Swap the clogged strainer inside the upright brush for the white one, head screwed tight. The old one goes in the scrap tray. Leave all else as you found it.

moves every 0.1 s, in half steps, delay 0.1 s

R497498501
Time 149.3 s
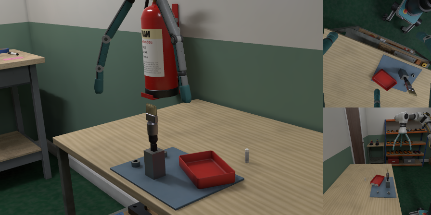C517 R493544423500600500451500587175t500404700i583548700m417548700e468473337

B500504503
B501514511
B501528522
B501542532
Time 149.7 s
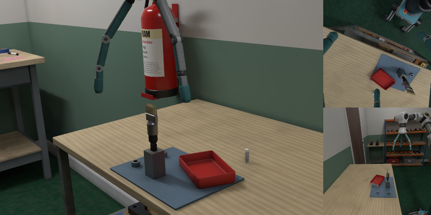C517 R492545429499600501449499586175t500404700i583548700m417548700e468473345

B500553540
B500560545
B500563548
B501562548
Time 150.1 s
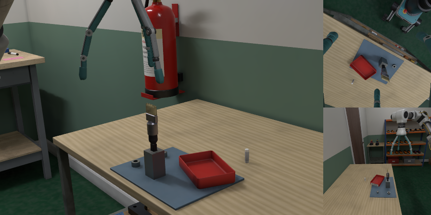C517 R475544467500600500438500578175t500404700i583548700m417548700e464472380

B501557545
B500549540
B500539532
B501527522
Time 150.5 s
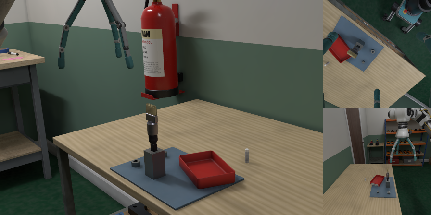C517 R458544497500600500429500571175t500404700i583548700m417548700e459474406

B501513511
hold
hold
hold
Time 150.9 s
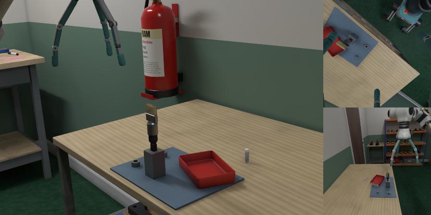C517 R457544500500600500428500569175t500404700i583548700m417548700e458474410

hold
hold
hold
hold
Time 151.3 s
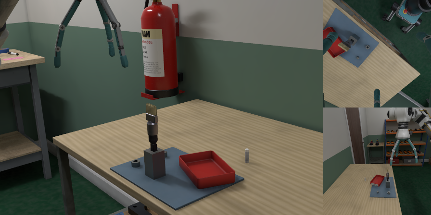C517 R457544500500600500428500569175t500404700i583548700m417548700e458473411

hold
hold
hold
R514508497500510500500t500504500i497498500m503498500
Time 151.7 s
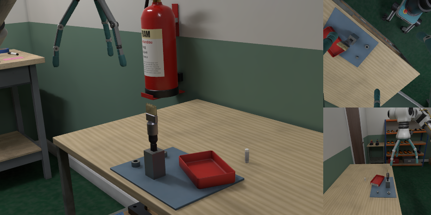C517 R456544500500600500428500569175t500404700i583548700m417548700e458473411

R532518495500524500500t500509500i492495500m508495500
R561534490500542500500t500512500i490494500m510494500
R584546485500556500500t500511500i490495500m510495500
R601558480500566500500t500511500i490495500m510495500
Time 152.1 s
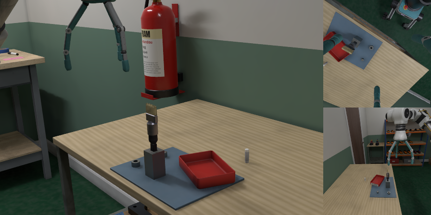C517 R465549499499600500443500582153t500417700i572541700m428541700e459475410

R608564480498570499500t500511500i490495500m510495500e524530489
R603568481499568497500t500511500i491494500m509494500e528532494
R589570484499560497500t500511500i491494500m509494500e525528497
R561562487499542497500t500511500i491494500m509494500
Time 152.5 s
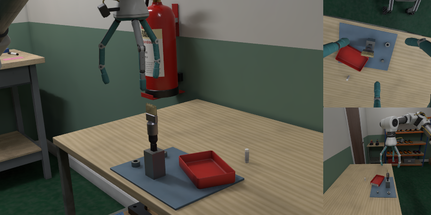C517 R483561496499600500478500598125t500432700i560534700m440534700e463479409

R534550491501524498500t500511500i490495500m510495500
R512530496t500511500i490495500m510495500
Rt500511500i490494500m510495500
Rt500511500i490494500m510494500
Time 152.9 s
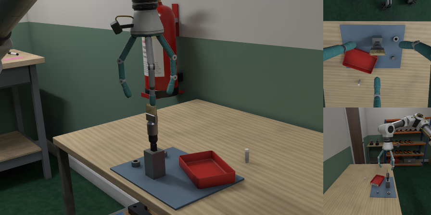C517 R488568495499600500489500599096t500446700i547527700m453528700e465481409

Rt500512500i490494500m510494500
Rt500512500i490494500m510494500
Rt500512500i490494500m510494500
Rt500503499i496498499m504497499
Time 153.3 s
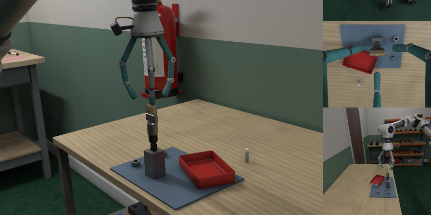C517 R488568495500600500489500599066t500462700i535520700m465520700e465481409

Rt500515497i482490496m518489496
R494496501t500503500i497498500m503498500
R493494503t500509499i489493498m511494498
Rt500495502i506503502m494503502
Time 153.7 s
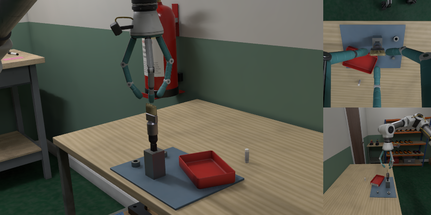C517 R488568495500600500489500599045t500470699i525514698m475514698e465481409

R494496501t500496501
hold
hold
Rm500501500
R497502501
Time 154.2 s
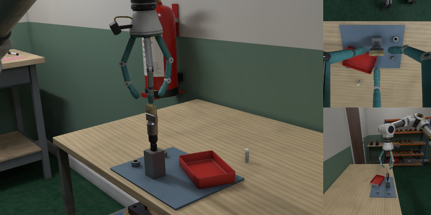C517 R487567495500600500489500599054t500467700i529516700m471516700e464481409

R497518501500502500500
R499536502
R499556502
R498562499
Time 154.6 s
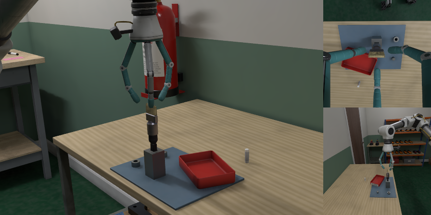C517 R488573495500600500489500599054t500467700i529516700m471517700e466482410

R496558499
R496542499
R497524501
hold
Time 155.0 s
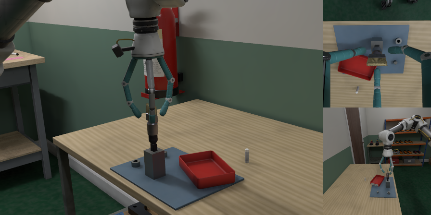C517 R488581495500600500489500599054t500467700i529516700m471517700e468484411

hold
Rt500504500i497498500m503498500
Rt500505500i495498500m504497500
Rt500505500i495498500m504497500
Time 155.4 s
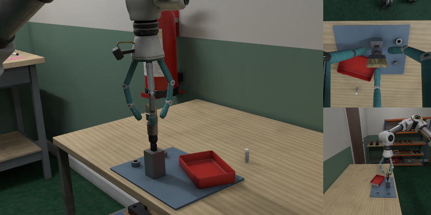C517 R488582495500600500489500599048t500470700i527515700m474515700e468484411

Rt500505500i495498500m504497500
Rt500505500i496497500m504498500
Rt500505500i496497500m504498500
Rt500505500i496497500m504498500
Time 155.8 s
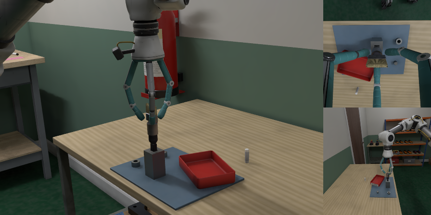C517 R488582495500600500489500599035t500476700i521512699m479512699e468484411

Rt500505500i496498500m504498500
Rt500505500i496498500m504498500
Rt500505500i496498500m504498500
Rt500505500i496498500m504498500
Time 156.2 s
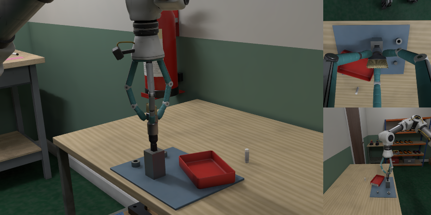C517 R488581495500600500489500599024t500483700i516509699m484510699e468484411

Rt500506500i496498500m504498500
Rt500506500i496497500m504498500
Rt500500499i496497500m504497500
Rt500499499i495497500m500499500
